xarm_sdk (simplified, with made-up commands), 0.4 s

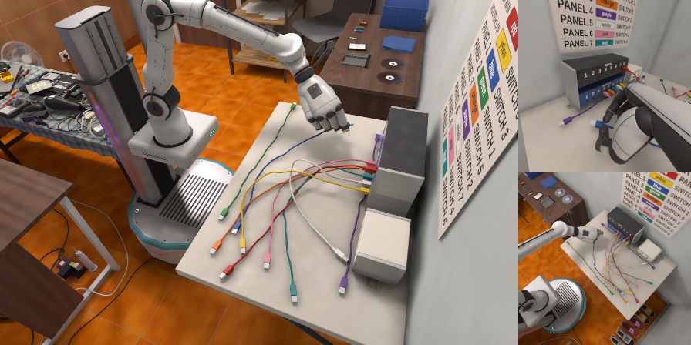R 764 21 61, 47 20 -86, 50 -86 7, 0, tips 24 52 155, 26 82 156, 9 64 89, -14 61 79, -31 60 72. Base. Camera 835 -800 698, -29 62 -73, 93 37 -5
arm.set_servo_cartesian([763.6, 20.6, 61.0, 175.7, -30.4, 32.2])
arm.set_gripper_position(0)
arm.move_thumb(24.4, 52.3, 154.6)
arm.move_index(25.7, 81.8, 156.0)
arm.move_middle(9.2, 63.7, 88.9)
arm.move_ring(-14.0, 60.5, 79.2)
arm.move_little(-31.1, 59.7, 72.2)
base.move(0.0, 0.0, 0.0)

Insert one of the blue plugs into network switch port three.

arm.set_servo_cartesian([788.5, -15.6, 54.3, 175.1, -29.9, 14.8])
arm.move_thumb(26.3, 64.7, 148.5)
arm.move_index(27.7, 70.4, 150.0)
arm.move_middle(9.3, 62.9, 89.2)
arm.move_ring(-14.1, 60.6, 78.9)
arm.move_little(-30.6, 59.7, 72.3)
base.move(0.2, 0.0, 0.0)
